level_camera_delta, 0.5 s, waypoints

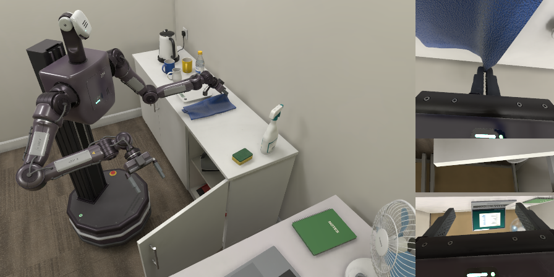R -214 926 819, 56 57 -60, 73 0 68, 110. L 145 1009 1691, 62 70 35, -49 0 87, 4. Camera 1802, 2 64 77, 100 -2 0

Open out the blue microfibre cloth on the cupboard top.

R500500500 L543464414499499501499
